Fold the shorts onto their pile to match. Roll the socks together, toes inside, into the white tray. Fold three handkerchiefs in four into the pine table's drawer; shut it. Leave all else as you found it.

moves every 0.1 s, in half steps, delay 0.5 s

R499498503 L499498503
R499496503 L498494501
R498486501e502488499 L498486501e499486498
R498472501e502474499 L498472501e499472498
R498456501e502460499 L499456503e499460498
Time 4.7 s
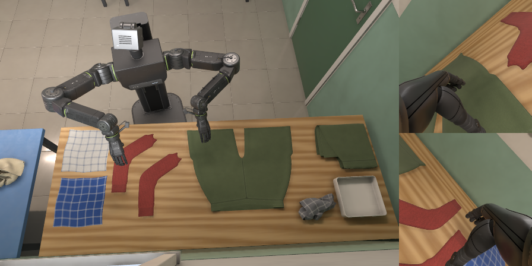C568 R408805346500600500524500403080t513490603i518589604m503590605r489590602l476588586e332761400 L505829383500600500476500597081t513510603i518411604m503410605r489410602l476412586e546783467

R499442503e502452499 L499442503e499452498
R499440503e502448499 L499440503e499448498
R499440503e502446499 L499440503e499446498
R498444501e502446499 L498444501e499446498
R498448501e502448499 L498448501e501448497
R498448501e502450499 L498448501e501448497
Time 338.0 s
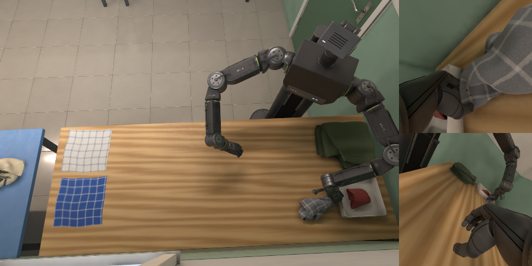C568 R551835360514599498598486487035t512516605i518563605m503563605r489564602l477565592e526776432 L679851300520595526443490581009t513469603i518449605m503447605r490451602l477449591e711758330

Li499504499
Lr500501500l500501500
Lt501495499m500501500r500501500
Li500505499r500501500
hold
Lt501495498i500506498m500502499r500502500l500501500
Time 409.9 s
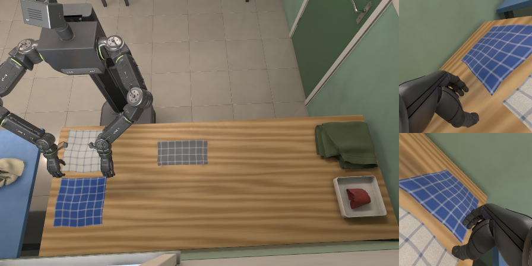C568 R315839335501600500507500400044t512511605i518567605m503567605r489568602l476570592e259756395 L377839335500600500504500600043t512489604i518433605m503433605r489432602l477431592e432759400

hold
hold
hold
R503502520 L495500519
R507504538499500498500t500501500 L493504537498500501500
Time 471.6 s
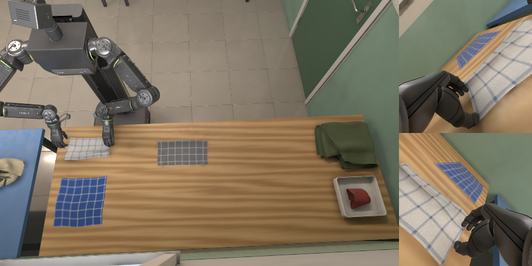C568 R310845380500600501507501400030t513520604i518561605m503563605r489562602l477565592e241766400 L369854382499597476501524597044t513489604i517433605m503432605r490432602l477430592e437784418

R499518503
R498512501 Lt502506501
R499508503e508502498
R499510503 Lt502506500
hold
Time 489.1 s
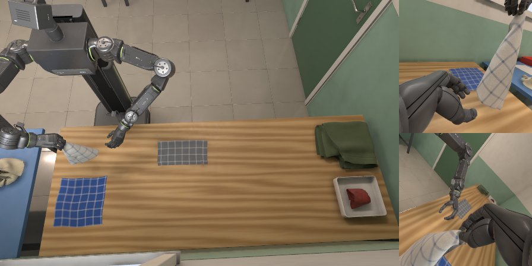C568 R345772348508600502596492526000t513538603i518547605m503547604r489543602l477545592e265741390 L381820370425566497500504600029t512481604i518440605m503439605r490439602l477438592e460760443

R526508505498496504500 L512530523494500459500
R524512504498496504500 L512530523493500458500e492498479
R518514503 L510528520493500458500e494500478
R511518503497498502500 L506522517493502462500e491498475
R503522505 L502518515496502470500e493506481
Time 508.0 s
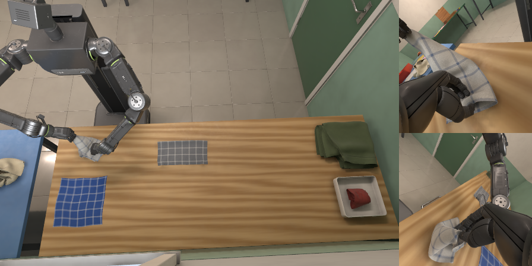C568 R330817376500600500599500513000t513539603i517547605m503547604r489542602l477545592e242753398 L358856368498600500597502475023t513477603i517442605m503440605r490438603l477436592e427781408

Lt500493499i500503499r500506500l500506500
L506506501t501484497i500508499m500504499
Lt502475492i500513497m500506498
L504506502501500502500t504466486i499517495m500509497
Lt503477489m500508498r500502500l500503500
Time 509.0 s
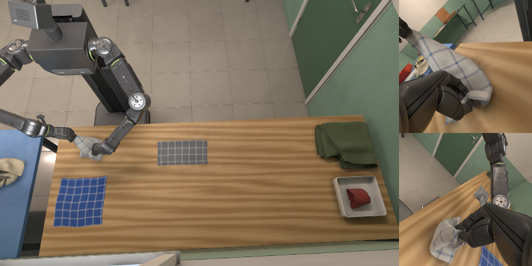C568 R330817375500600500599500513000t513539603i517547605m503547604r489542602l477545592e242753398 L360856368498600500597502475001t514461599i517450603m503445603r490445602l477443592e428781409

L506504501501500502500t499513504i500496501m500497501r500496500l500496500
L506504501t499512503m500498501r500497500
L506502501499500503500t500510503i500496502
Lt500508502i500498501m500500501l500501500
L504504500t500500501i500499500r500504500l500504500
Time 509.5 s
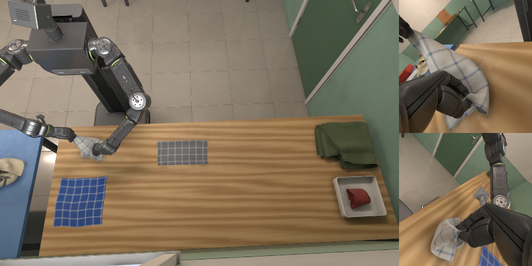C568 R330817375500600500599500513000t513539603i517547605m503547604r489542602l477545592e242753398 L360856368496600501597504474000t514462600i517450604m503448604r490449602l477448592e428782409

L503504501501500502500t501491497i500505498m500503499l500505500
L503504501t502484494i500509497m500505498r500504500
Lt502484493i500509497
L501502502t501489495
Lt501492497i500505499r500501500l500501500
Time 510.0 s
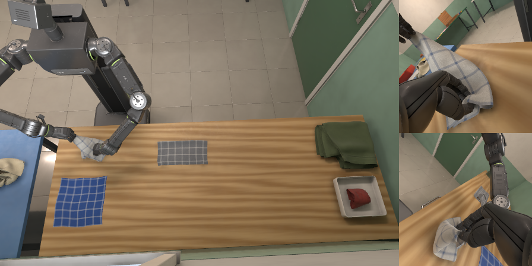C568 R330817375500600500599500513000t513539603i517547605m503547604r489542602l477545592e242753398 L361856368494600501597506474011t513470603i517447605m503446605r490446602l477444592e429782410

Lt501494498i500504499m500501500
Lt501496499r500501500l500501500
Lt500499500i500502500m500500501r500502500l500501500
Lt500501501i500501501
Lt500503502i500500501m500499501l500501500
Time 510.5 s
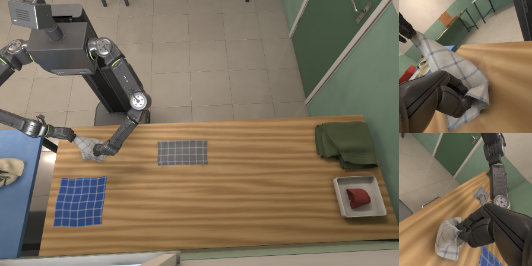C568 R330817375500600500599500513000t513539603i517547605m503547604r489542602l477545592e242753398 L361856368494600501596507474000t513462601i518451604m503450604r490451602l477449592e429783410

Lt500503501l500501500
Lr500501500l500502500
Lt500503501
Lr500501500
Lt500503501i500499500
hold
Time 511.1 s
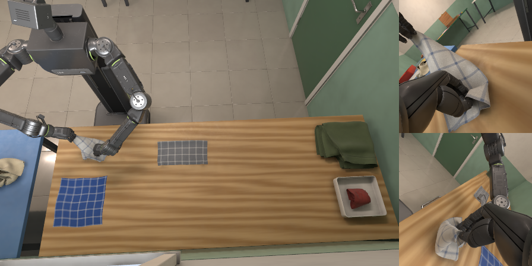C568 R330817375500600500599500513000t513539603i517547605m503547604r489542602l477545592e242753398 L361856367493600501596507474001t513464603i518451605m503450604r490453602l477451592e429782410

Lt500504501
hold
Li500499501
L499500503500500504500t500505502i500498501r500499500l500498500
L498498504502500511500t500507502m500498501r500496500l500496500
L494494506505500516500t500511502i500493501m500495501r500492500l500491500
L491492505505500520500t500507501i500498500m500499500r500495500l500495500
L491490505507500524500t500512501i500494500m500495500r500492500l500493500
L490490504507500526500t500506501i500500499m500500499r500498500l500498500
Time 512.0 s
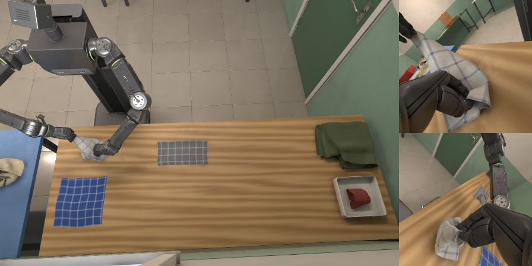C568 R330817375500600500599500513000t513539603i517547605m503547604r489542602l477545592e242753398 L361856368493600501596507474002t513465603i518451605m503450605r490454602l477453592e429783410

L490490504506498525500t500508500i500495500m500494500r500494500l500494500
L491492501505498523500t500501500i500499500m500499500r500499500l500498500
L493494497504496518500t500502500i500496501m500496501r500496500l500496500
L494496490502494515500t500500499i500498500m500499500r500498500
L496498486503492512500t500501500i500498500m500497500r500497500l500497500
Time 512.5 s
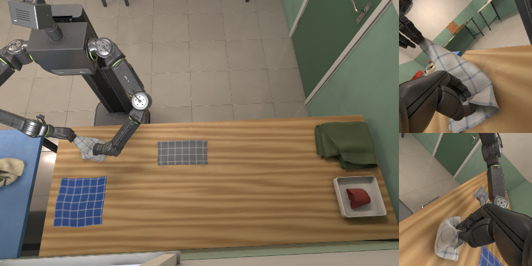C568 R330817375500600500599500513000t513539603i517547605m503547604r489542602l477545592e242753398 L360855368481598505595520475018t513476605i518445605m503446605r490446602l477444592e429785412

L497498480503492512500
L497498480502492511500i500499500m500499500
L497498480501492509500
L497498483501492506500
L497498483501494506500r500501500l500501500
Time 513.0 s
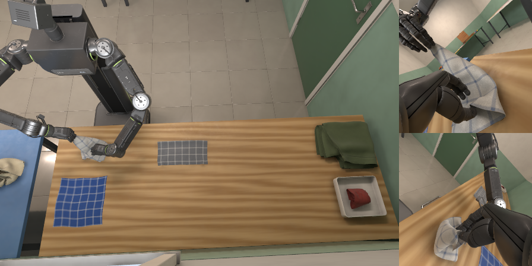C568 R330817375500600500599500513000t513539603i517547605m503547604r489542602l477545592e242753398 L357853367466594507591534478025t513480604i518442605m503442605r490441602l476440592e428790414

L496498486500494504500
L496500486500494504500i500501500
L497500488499494503500
L498498489e490498492
L499498494e493496493
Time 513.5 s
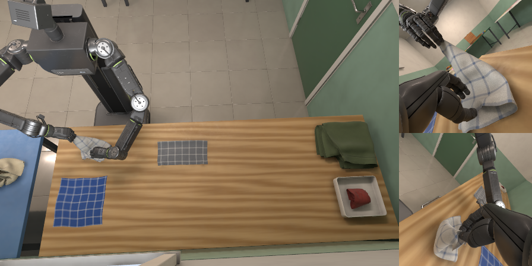C568 R330817375500600500599500513000t513539603i517547605m503547604r489542602l477545592e242753398 L357853363460591507590541484028t513481605i518441605m503441605r490440602l476438592e426792413

Le496496493
hold
hold
hold
hold
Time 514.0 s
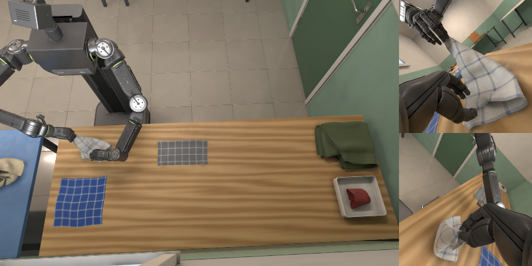C568 R330817375500600500599500513000t513539603i517547605m503547604r489542602l477545592e242753398 L356853360457590506589543487027t513481605i518442605m503441605r490441602l476439592e423793413

hold
hold
L501498502
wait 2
L506496506i500499500r500499500l501499500
L512496509t500501500i500498500m500499500
L519494512500502500500
L523496514500504500500r500499500l500499500
L525496518500506500500
L523498521500506500500
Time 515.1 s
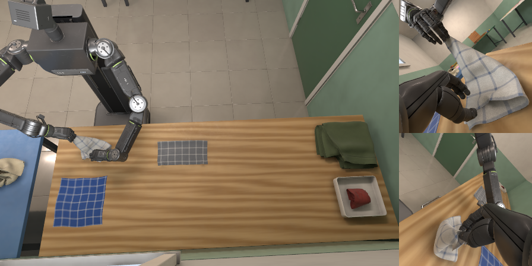C568 R330817375500600500599500513000t513539603i517547605m503547604r489542602l477545592e242753398 L356853359457590506589543487027t513481605i518442605m503441605r490441602l476439592e423793412

L519498526501506502500
L517500532501506502500
L514502531500506500500
L509502530
L501500521
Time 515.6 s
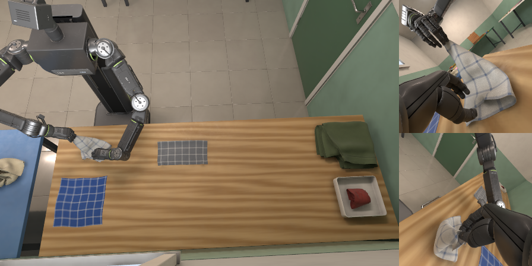C568 R330817375500600500599500513000t513539603i517547605m503547604r489542602l477545592e242753398 L360852361457590506589543486029t513482605i518440605m503440605r490439602l477438592e426792414

L491500512500502500500
L481498507
L470498504
L464498503e483500487
L463500504e482500485
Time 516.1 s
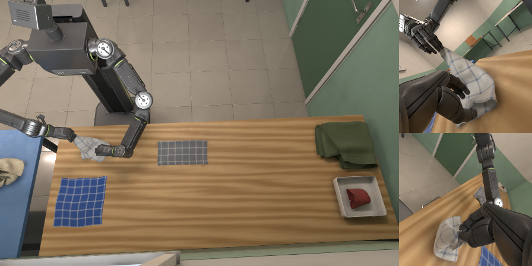C568 R330817375500600500599500513000t513539603i517547605m503547604r489542602l477545592e242753398 L364853367457590508588543482029t513482605i518440605m503440605r490439602l477438592e431792417

L467500504
L473498502
L482498502
hold
hold
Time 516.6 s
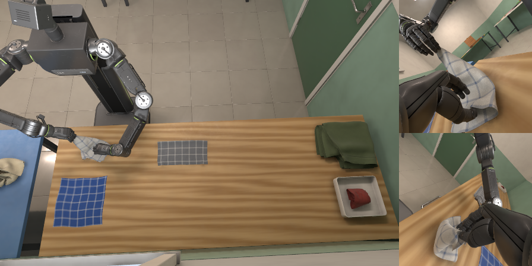C568 R330817375500600500599500513000t513539603i517547605m503547604r489542602l477545592e242753398 L359853368457590509588544481029t513482605i518440605m503440605r490439602l477438592e430793417

hold
L497498499
L497498495500498500500
L494498490
L492498486500496500500
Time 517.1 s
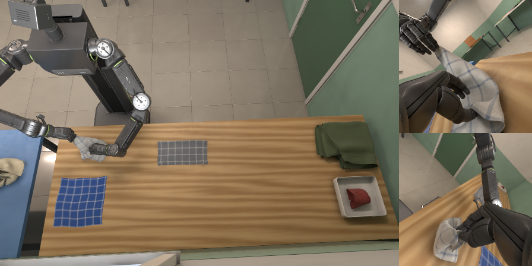C568 R330817375500600500599500513000t513539603i517547605m503547604r489542602l477545592e242753398 L354853368457590508588543481029t513482605i518440605m503440605r490439602l477438592e428793415

L489496486
L491496485500496500500
L491498485500496500500
L492498484500496500500
L492498484500496500500
L495498484500496500500
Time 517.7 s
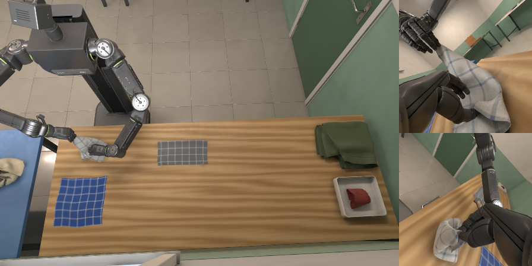C568 R330817375500600500599500513000t513539603i517547605m503547604r489542602l477545592e242753398 L353853367457590508588544482029t513482605i518440605m503440605r490439602l477438592e426793414

L495498484498496501500
L495498484498496501500
L496498486
L497498488499496498500
hold
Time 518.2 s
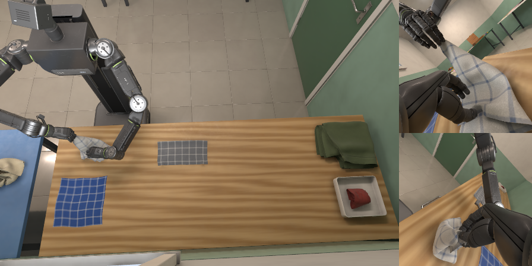C568 R330817375500600500599500513000t513539603i517547605m503547604r489542602l477545592e242753398 L351852363457590507589544485029t513482605i518440605m503440605r490439602l477438592e423793412

hold
hold
hold
L507498503
L513496506500502500500
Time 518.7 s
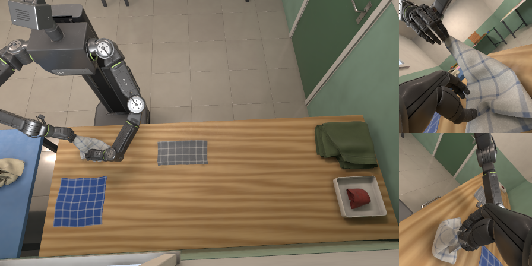C568 R330817375500600500599500513000t513539603i517547605m503547604r489542602l477545592e242753398 L351852359456590506589544487029t513482605i518440605m503440605r490439602l477438592e421794411

L520496509500504500500
L525494510
L528496511500504500500
L529496513500504500500
L530496514500504500500e517490504
L529498517500504500500
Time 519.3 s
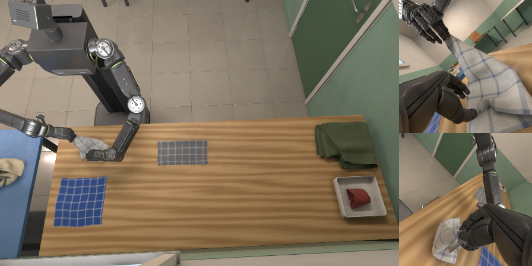C568 R330817375500600500599500513000t513539603i517547605m503547604r489542602l477545592e242753398 L352852359457590506589543487029t513482605i518440605m503440605r490439602l477438592e422793411

L530498519501504497500
L531502521500504496500
L528502523500504496500
L523504521500504496500
L507504519
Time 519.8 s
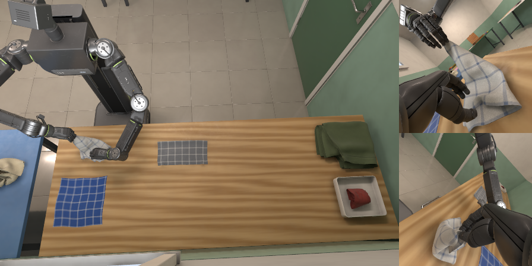C568 R330817375500600500599500513000t513539603i517547605m503547604r489542602l477545592e242753398 L358851362457590507589543484029t513482605i518440605m503440605r490439602l477438592e426792413

L492504517
L478504514499502498500
L470502509498502497500
L467500504
L466498502500500496500
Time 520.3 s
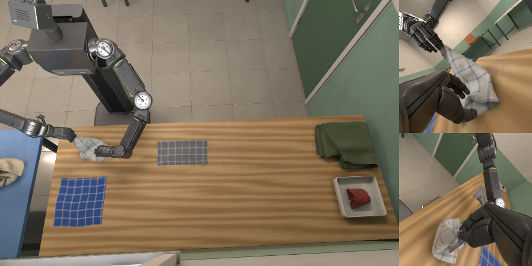C568 R330817375500600500599500513000t513539603i517547605m503547604r489542602l477545592e242753398 L364852365460591508589541482029t513482605i518440605m503440605r490439602l477438592e430791415

L466498502
L468498501
L473498502499500498500
L479498501
L487500501
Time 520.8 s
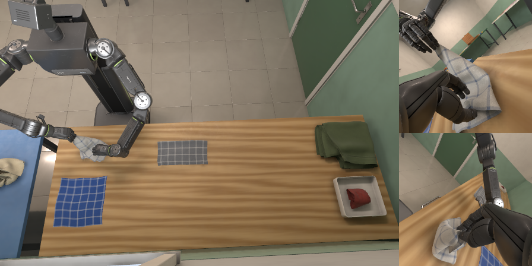C568 R330817375500600500599500513000t513539603i517547605m503547604r489542602l477545592e242753398 L359853367462592507590539481029t513482605i518440605m503440605r490439602l477438592e429791415

hold
hold
L499498503
hold
hold
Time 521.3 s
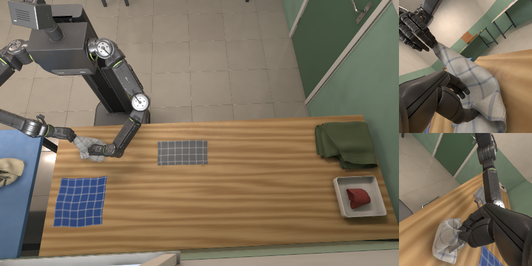C568 R330817375500600500599500513000t513539603i517547605m503547604r489542602l477545592e242753398 L353853367463593507591538481029t513482605i518440605m503440605r490439602l477438592e427792414

L501498502t500497499i500501500m500501500r500504500l500504500
L503500501499500498500t501492498i500503499m500502499r500506500l500506500
Lt500499500i500501500m500501500r500504500l500504500
L503500501t500496500i500502500r500503500l500503500
L504500502501500497500t499502501i500500501m500501501l500501500
L504500502t500497500i500504500m500505500r500503500l500503500
L504500502t500497500i500505500
L504500500499500498500t500496500i500506500m500506500r500503500l500504500
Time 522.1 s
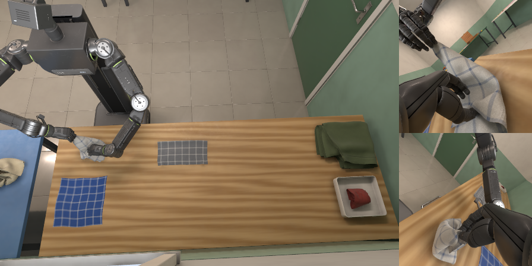C568 R330817375500600500599500513000t513539603i517547605m503547604r489542602l477545592e242753398 L353853367463593507591537481026t513479604i518441605m503440605r490442602l477441592e426792413

L504500500498500497500t500496500i500505500m500505500
L504500500i500502500m500501500r500504500l500504500e499492494
L506502501t501492498i500504499m500502499r500505500l500504500
L506502501t500497500i500504500m500504500r500504500
L507502500t500499500i500501500m500501500r500504500l500503500
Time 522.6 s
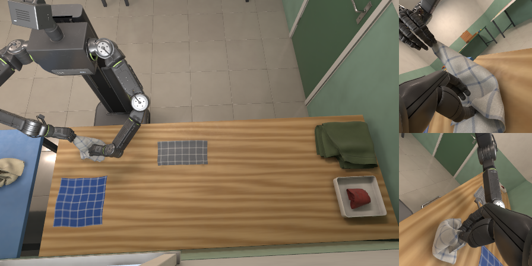C568 R330817375500600500599500513000t513539603i517547605m503547604r489542602l477545592e242753398 L353854367465593507591536481019t513476604i518444605m503444605r490446602l477445592e426792413

L509502499t500496499i500503499m500502500l500503500
L510502501t501489496i499506497m500503498r500503500l500504500
Lt501487495i499508497m500504498
L504500502
Lt501491497
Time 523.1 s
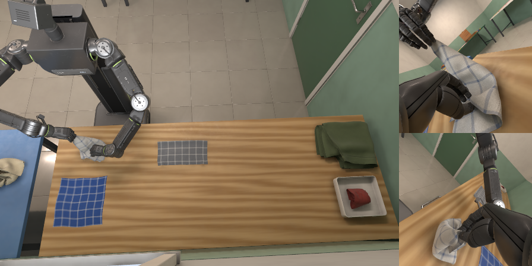C568 R330817375500600500599500513000t513539603i517547605m503547604r489542602l477545592e242753398 L355854366466594507592535481006t513469603i518451605m503449605r490452603l477450592e427791413

Lm500501500
hold
Lr500501500
Lm500501500
L501494502501498497500t501491496i500507498
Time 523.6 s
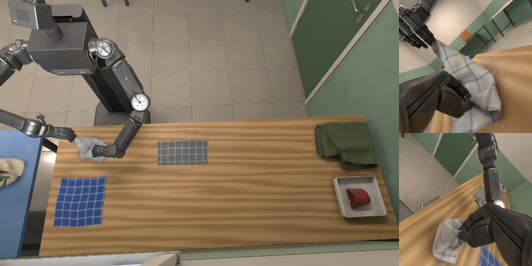C568 R330817375500600500599500513000t513539603i517547605m503547604r489542602l477545592e242753398 L356855366466594507592535481000t513465603i517453604m503453603r490456603l477455592e427791413

R497500502500502500500 L501486502499498494500
R496500500500504500500 L501476502498496489500m500501500l500501500
R494502501499506498500 L503468501497494488500r500501500
R492502502 L503462501497492488500
R491502501499506498500 L503456501497492488500m500501500
R491502501500506500500 L503452501499490487500
R491502501500506500500 L504448500499486487500t501491497e523452495
R491504501500506500500 L504444500500478488500e528448499
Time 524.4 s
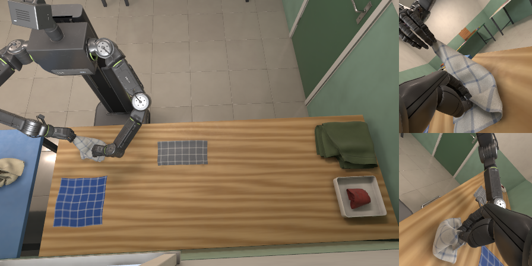C568 R330817375500600500599500512000t513539603i517547605m503547604r489542602l477545592e242753398 L357853366469595506593532482000t513465603i517453605m503454604r490456603l477455592e428789413

R491506501499506498500 L506436499501470490500m501502499
R492506498501508497500 L505428497502466492500t501490496i500508497l500501500
R491508496500508496500 L505418497501464494500r500501500
R490508495500508496500 L504412495501464494500
R491510494498508497500 L504408495501464494500e526428508
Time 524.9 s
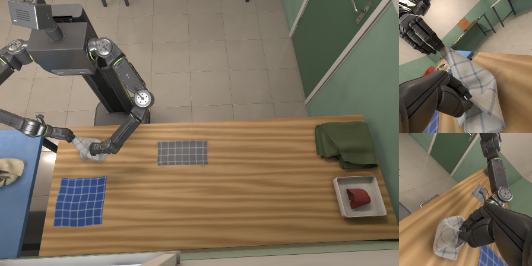C568 R328818375500600500600500508000t513539603i517547605m503547604r489542602l477545592e240753399 L358844366478598502597522488000t513465603i517453605m503454604r490457603l477456592e433781413

R491510494499508498500 L505404492501464494500
R493508493501506497500 L505404492501466494500
R493506493501506497500 L502406492503466493500
R495504491500506496500 L502410492502466492500
R496502490501508497500 L501412490502464492500
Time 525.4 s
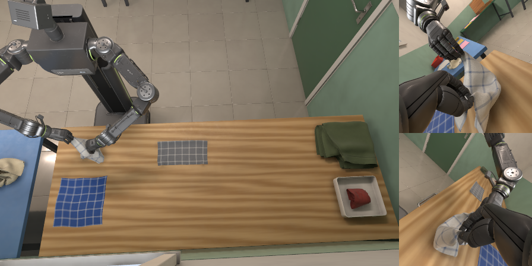C568 R326820374503600500600497502000t513539603i517547605m503547604r489542602l477545592e238754401 L359829365484599499598516512000t513464603i518453605m504454604r490458603l477456592e441769414

R500502488501508497500 L499416491503462493500e499438503
R504500488503506498500 L496416490502462496500
R509500485503506498500 L496414490502462496500
R513498483505506497500 L495412489503460498500
R515498479505506497500 L497412488505460497500
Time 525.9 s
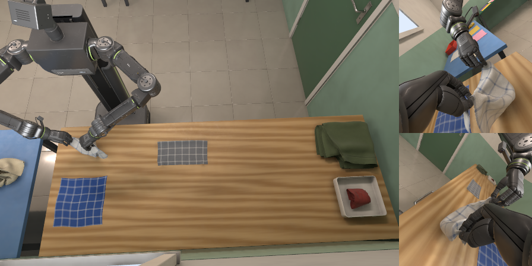C568 R325822372505600500600495497000t513539603i517547605m503547604r489542602l477545592e236756402 L360808362491599496592510539000t513464603i518453605m504454604r490458603l477457592e444752416

R515498479505506497500 L495418489505460497500
R516498481505506497500 L495424489504460495500e474446492
R514500484505506497500 L494436490504458495500
R512500488505506497500 L495448491504458495500
R508498490t502510495i500491497r500501500 L497464495502462496500
